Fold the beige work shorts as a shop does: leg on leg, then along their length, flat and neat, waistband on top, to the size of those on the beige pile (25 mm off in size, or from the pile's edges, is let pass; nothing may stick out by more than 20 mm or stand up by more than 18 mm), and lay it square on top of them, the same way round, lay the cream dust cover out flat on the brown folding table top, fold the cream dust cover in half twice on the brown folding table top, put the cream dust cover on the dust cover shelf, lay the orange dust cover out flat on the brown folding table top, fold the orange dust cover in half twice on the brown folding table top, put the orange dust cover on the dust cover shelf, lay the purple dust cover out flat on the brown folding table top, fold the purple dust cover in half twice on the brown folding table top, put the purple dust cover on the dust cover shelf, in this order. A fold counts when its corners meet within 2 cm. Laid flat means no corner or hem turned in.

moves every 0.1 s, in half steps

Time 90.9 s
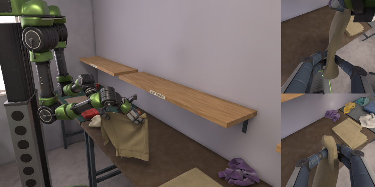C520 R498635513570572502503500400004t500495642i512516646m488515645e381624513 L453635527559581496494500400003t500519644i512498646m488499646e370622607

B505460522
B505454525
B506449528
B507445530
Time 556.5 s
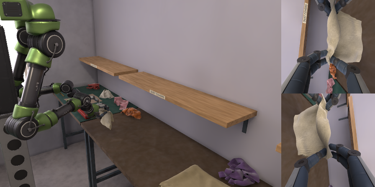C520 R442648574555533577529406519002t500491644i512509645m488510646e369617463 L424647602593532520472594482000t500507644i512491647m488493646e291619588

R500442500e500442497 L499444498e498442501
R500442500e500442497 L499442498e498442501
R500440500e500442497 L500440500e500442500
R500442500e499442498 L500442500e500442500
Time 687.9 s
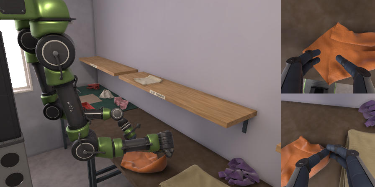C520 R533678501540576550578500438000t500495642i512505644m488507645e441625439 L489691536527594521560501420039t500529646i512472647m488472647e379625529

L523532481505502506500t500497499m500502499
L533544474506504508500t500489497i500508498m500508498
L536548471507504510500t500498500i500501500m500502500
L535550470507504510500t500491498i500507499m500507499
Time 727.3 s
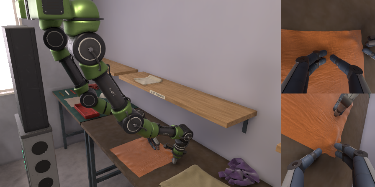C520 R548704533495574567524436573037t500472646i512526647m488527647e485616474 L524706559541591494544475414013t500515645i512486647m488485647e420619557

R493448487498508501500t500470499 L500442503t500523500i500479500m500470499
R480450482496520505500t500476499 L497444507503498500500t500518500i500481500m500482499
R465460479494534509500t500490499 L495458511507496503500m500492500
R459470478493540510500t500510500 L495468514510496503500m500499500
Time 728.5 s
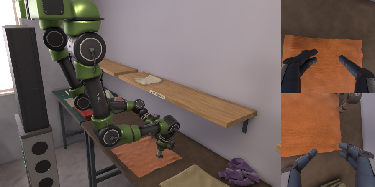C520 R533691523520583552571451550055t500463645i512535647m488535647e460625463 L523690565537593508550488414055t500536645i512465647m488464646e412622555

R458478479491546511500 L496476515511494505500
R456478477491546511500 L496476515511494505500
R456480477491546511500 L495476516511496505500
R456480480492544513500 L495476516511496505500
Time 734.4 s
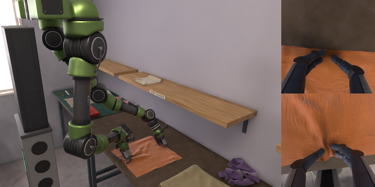C520 R476708530520598507555495416018t500484644i512515645m488523646e437625439 L534707568527592527555508417015t500515645i512486646m488479647e436611556

Lt500491497i500507498m500509498
hold
Rt500502500i500498500m500495500 Lt500498499
Lt500499500m500504500
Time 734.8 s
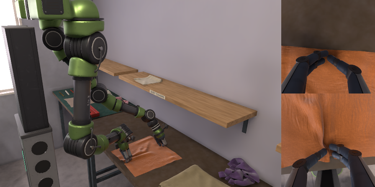C520 R476708530520598508555495416007t500490643i512510645m488516645e437624439 L534708568527593526555508417000t500506642i512493644m488486645e435612556

R497502500t500502500i500498500 Li500501500
Rt500502500i500498500m500496500 Li500501500
Rm500496499 Lt500499500i500501500
Rt500502499i500498499m500495499 Lt500507503i500495502m500502501
Ri500498499
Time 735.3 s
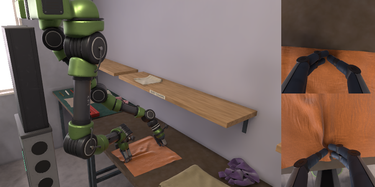C520 R476708530520598508555495416004t500491643i512509645m488514645e437624439 L534707568527593526555508417000t500507643i512493645m488486645e435612556

Lm500503502
Ri500498500 Li500498501
Rt500501500
hold
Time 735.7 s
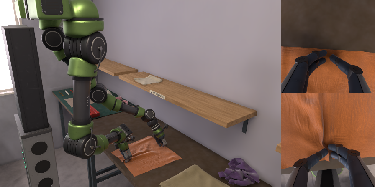C520 R476708530520598508555495417002t500491642i512508645m488513645e437624439 L534707568527593527555508417008t500513645i512488646m488487647e435612556

hold
Rt500502500 Lm500503500
Rm500497500
hold
R497500500t500502499i500497499 L499502498
R497498500
hold
Rt500502500 L496500498
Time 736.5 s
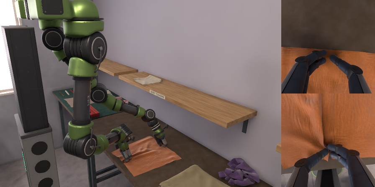C520 R476708530520598508555495416000t500493643i512507645m488511645e437624439 L534707568527593526555508417007t500513645i512488647m488488647e435612556

Rt500499501i500501500m500499500 L496500498
Rt500497502i500502501m500501501
Rt500498501 Lm500502499
Ri500501501
Lt500498500i500502500m500505499
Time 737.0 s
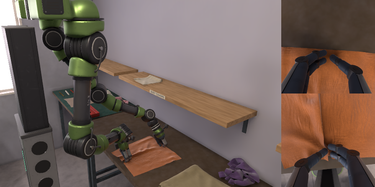C520 R476708530520598508555495416002t500491644i512508645m488512646e437624439 L534707568527593526555508417007t500513645i512488647m488489647e435612556

Rt500503499i500498499m500498499 Lt500496500i500505500m500505500
Ri500497499 Lt500496500m500505500
Lt500496500i500505500m500505500
Rm500498500 Lt500496500i500504500
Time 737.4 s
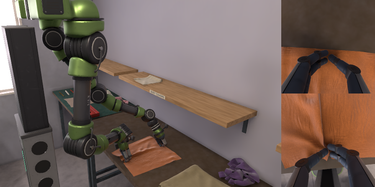C520 R476708530520598508555495416000t500492644i512506645m488511645e437624439 L534707568527593526555508417000t500509645i512493647m488493647e435612556

Lt500497499i500503499m500503499
R500498500i500498500 Lt500493497i500506497m500507497
R500492500501500502500t500502499 L497494500499500498500t500488494i500510495m500511495
R500482500m500498499 L497484500495500496500t500488494i500510496m500511495
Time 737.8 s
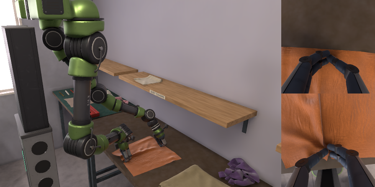C520 R476708530520598508555495416000t500492644i512506645m488510646e437624439 L534707568527593526555507417000t500504644i512496645m488497646e435612556

R499474498504500502500t500503499m500498499 L497476500494500495500
R499470498504500502500 L496470501494500495500m500509496
R498470497505500504500i500498499 L496470501494500495500
R499470498505500504500 L498468501494500495500
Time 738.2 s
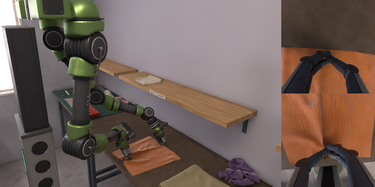C520 R476703530518598510555498416000t500493643i512506646m488510645e436624437 L534703568530593523555503416000t500503644i512498645m488498645e430614556

R500478497m500498500 L497476500495500496500
R500486500
hold
hold
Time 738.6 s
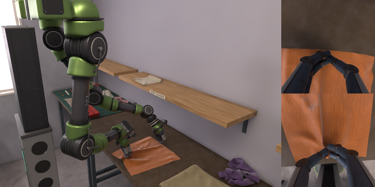C520 R476701530517598511555500416000t500493643i512506646m488509645e435624436 L534700568531593521555501416000t500503644i512498645m488498645e428616556

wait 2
L497498500498500504500t500493496i500505497m500506497
L497498500495500511500t500508500i500491500m500492500
L497498500495498516500t500524502i500478501m500478501
L496498498494498519500t500528503i500474502m500474502
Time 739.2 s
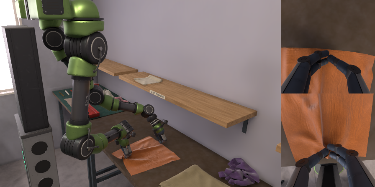C520 R476701530517598511555500416000t500493643i512506646m488509645e435624436 L534700568527594519555501416004t500511644i512490645m488491646e430614556

L496496498494498519500t500525501i500477501m500478501
L495498496496498518500t500514500i500484500m500483500
L496498498498500514500
L496504498499500508500
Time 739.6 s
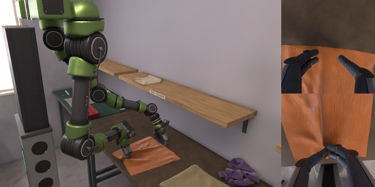C520 R476701530517598511555500416000t500493643i512506646m488509645e435624436 L533701567517597517556505417052t500536645i512466647m488467647e435611557

L497510500m500498500
L497516500
L498518501
L498520501
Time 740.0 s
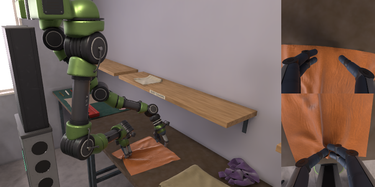C520 R476701530517598511555500416000t500493643i512506646m488509645e435624436 L533703567516597517555505417054t500536645i512465647m488465647e438610558

L498522501
L497522500
L497522500
L497520500
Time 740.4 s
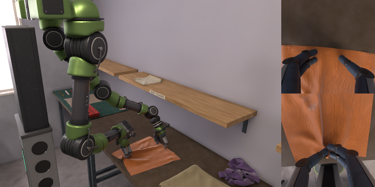C520 R476701530517598511555500416000t500493643i512506646m488509645e435624436 L533706567516597517555505417054t500536645i512465647m488465647e441607558

L497514500
hold
L496506501
Lt500502500
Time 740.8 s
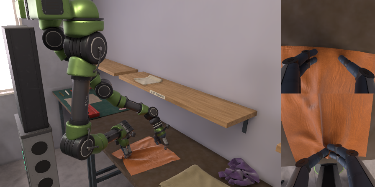C520 R476701530517598511555500416000t500493643i512506646m488509645e435624436 L533708567516597516555505417054t500535645i512465647m488465647e443606559

hold
Lt500502501
Lt500497501i500504500m500504500
Lt500489501i500512500m500512500
Lt500488500i500512500
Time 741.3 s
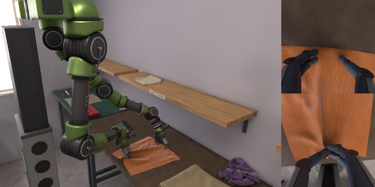C520 R476701530517598511555500416000t500493643i512506646m488509645e435624437 L533708567517597516555504417049t500534646i512468647m488468647e443606559

Lt500488500i500512500m500512500
Lt500487500i500512500m500512500
Lt500488500i500512500m500512500
Lt500495500i500505500m500512500
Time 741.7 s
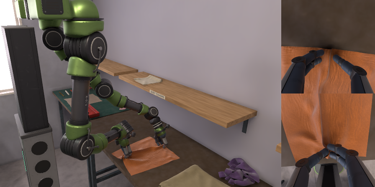C520 R476701530517598511555500416000t500493643i512506646m488509645e435624437 L533707568516597517555505417022t500519646i512483647m488477647e443605559

Lt500494500i500505500m500507500
Lm500507499
Lm500508499
hold
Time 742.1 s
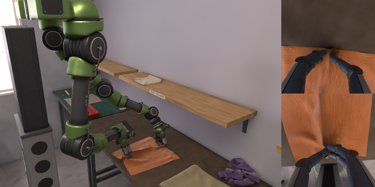C520 R476701530517598511555500416000t500493643i512506646m488509645e435624437 L533707568515597517555506417013t500513646i512488647m488479647e444605559

Lm500507499
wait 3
L496504495t500497499i500502499m500504499
L496502495t500493497i500505498m500507498
Lt500491496i500507497m500509497
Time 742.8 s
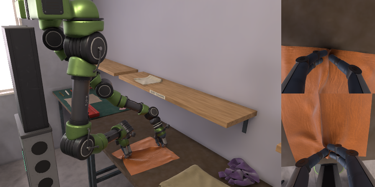C520 R476701530517598511555500416000t500493643i512506646m488509645e435624437 L533708568515597517555506417006t500509644i512491646m488481646e444605559

R499498498 Lt500494497i500505498
Lm500505499
hold
hold
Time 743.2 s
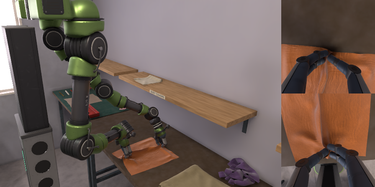C520 R476701530517598511555500416000t500493643i512506646m488509645e435624436 L533708567516597517555506417001t500507643i512492645m488485645e443606559

hold
Lt500498500m500502500
Lt500494498i500506498m500505499
Lt500492496i500508497m500507498
Lt500491496
Li500509497
L497494500m500507498
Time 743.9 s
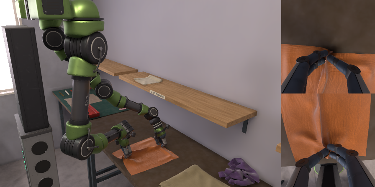C520 R476701530517598511555500416000t500493643i512506646m488509645e435624436 L533708567516597517555505417000t500505643i512491646m488487645e443606559

L497486500
L499476498t500494498i500508497m500505499
L497470500t500498500i500505499m500501500
L499466498t500499500i500504499
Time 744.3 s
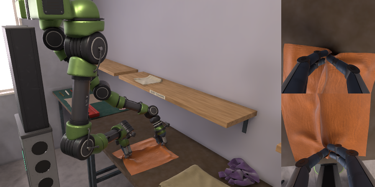C520 R476701530517598511555500416000t500493643i512506646m488509645e435624436 L533705567516597517555505417000t500505643i512492646m488488645e440608558

L497468500
L498472501i500505498
hold
hold
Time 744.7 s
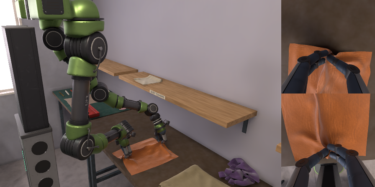C520 R476701530517598511555500416000t500493643i512506646m488509645e435624436 L533701567516597517555505417000t500505643i512492646m488487646e437611558

hold
hold
R497498500 L498496497
R496486495 L496482495499500498500
R496470491 L495468489498500494500
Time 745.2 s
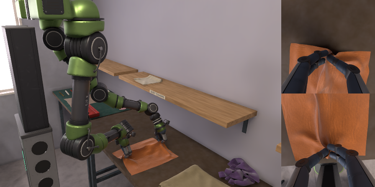C520 R476700530517598511555500416000t500493643i512506646m488509645e435624436 L533700567516597517555505417000t500505643i512492646m488487646e436611557

R493458487 L495456486499500491500
R492454486 L492454486499502491500
R492454486 L494450485499502491500
R494452485 L494450485499502491500
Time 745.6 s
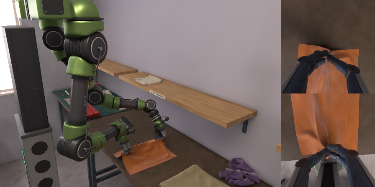C520 R475693528517598511555500416000t500493643i512506646m488509645e433623433 L532692565521597516555501417000t500505643i512492646m488487646e430615556

R491450477 L489448478500500493500
R486448471 L484448472503500493500
R481448464 L480446465504500492500
R477448462 L477448462504500492500
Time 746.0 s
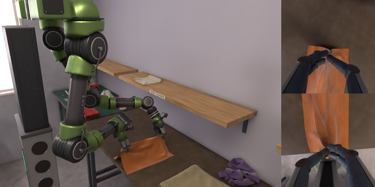C520 R474685523517598511555500416000t500493643i512506646m488509645e430621429 L531684561525595517555500416000t500505643i512492646m488487646e423618554

R477448462 L476446460504500492500
R480446462 L477446462504500492500
R483446460 L481446460505500494500
R487444458 L484444457504500495500
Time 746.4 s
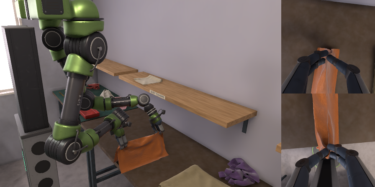C520 R471676517517598511555500416000t500493643i512506646m488509645e426618423 L527676554529594519555500416000t500505643i512492646m488487646e416621551

R487444455 L487444455504500495500
R487446458 L486448456504500495500
R489460468 L488462467
hold
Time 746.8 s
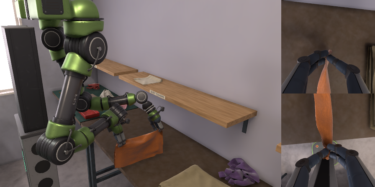C520 R469669511517598512555500416000t500493643i512506646m488509645e421615419 L526669548531593521555500416000t500505643i512492646m488487646e413622549

hold
hold
hold
hold
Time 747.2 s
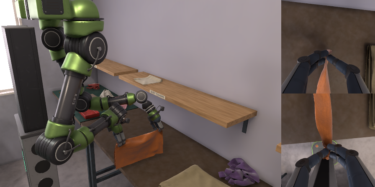C520 R469668511517598511555500416000t500493643i512506646m488509645e421615418 L526668548531593521555500416000t500505643i512492646m488487646e412622549

hold
hold
hold
hold
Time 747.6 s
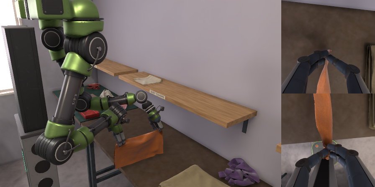C520 R469668510517598511555500416000t500493643i512506646m488509645e421615418 L526668548531593521555500416000t500505643i512492646m488487646e412622549

R491508514 L491508514
R482518530 L482516530
R478520541499500498500 L477520539499500498500
R476520542498500497500 L476518542496500498500
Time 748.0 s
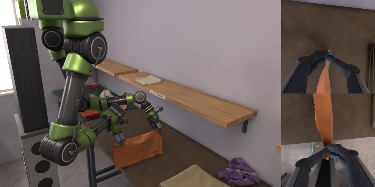C520 R467671515518598511555499416000t500493643i512506646m488509645e425616418 L524671552531593520555500416000t500505643i512492646m488487646e411623549

R476514542498500497500 L478516541495500496500
R475514540495500496500 L478514541495500496500
R475514540 L475514540495500496500
R472514540495500496500 L474512539495500496500
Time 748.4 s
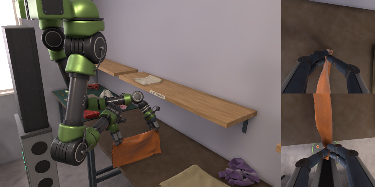C520 R464673521519598508555496416000t500493643i512506646m488509645e433618420 L520673558533593517555496416000t500505643i512492646m488487646e407624551

R471514541495500496500 L472514540495500496500
R469514540495500496500 L471516541495500496500
R471516541495500496500 L471518541495500496500
R471520541494500495500 L471520541492500496500
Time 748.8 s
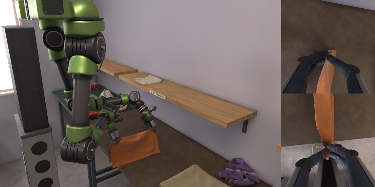C520 R459676527522598505554492416000t500493643i512506646m488509645e439621424 L516676565535593515555493417000t500505643i512492646m488487646e403625552

R471522541494498495500 L472524540490500497500
R469526540494498495500 L472526540490500497500
R469528540492500496500 L472528543490500497500
R467532543491500494500 L468534545489500495500
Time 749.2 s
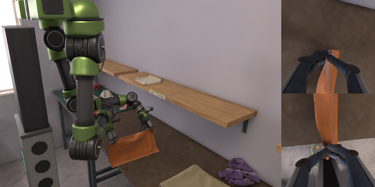C520 R455680534524597501555487417000t500493643i512506646m488509645e444623431 L512680571536593510554487417000t500505643i512492646m488487646e401625553

R466536545490500493500 L467536546489500495500
R466538545490500493500 L467538546489500495500
R469536542491500494500 L469538542488500497500
R473536537492500496500 L471536538489500498500
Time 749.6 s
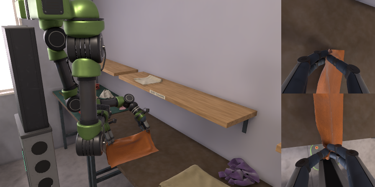C520 R450686541528596496554481418000t500493643i512506646m488509645e446625441 L507686578538592503554481418000t500505643i512492646m488487646e399625554

R474536536494500495500 L474534536492500499500
R475536533494500495500 L476534532492500499500
R475536533494500495500 L476534532492502499500
R476536532493500497500 L476534532492502499500
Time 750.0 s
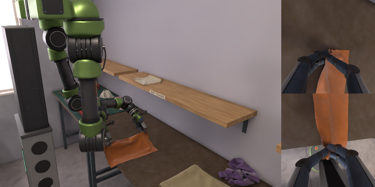C520 R447692546531595492553476419000t500493643i512506646m488509645e446626450 L504692583539592499553476419000t500505643i512492646m488487646e399625556

R476536532495500496500 L478534531492502499500
R480534530494500495500 L480534530492500499500
R478534528494500495500 L481532528490500500500
R480532527492500496500 L480532527490500500500
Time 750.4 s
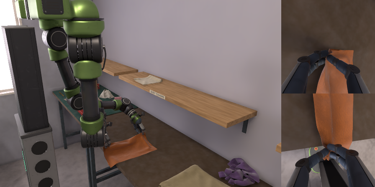C520 R444698551533594488552471420000t500493643i512506646m488509645e446626458 L501697588540592494553472420000t500505643i512492646m488487646e401624559

R478532528493500497500 L480532527490502500500
R480532527495500496500 L481532528492502499500
R482528526495500496500 L482528523492502499500
R485526521 L484526522
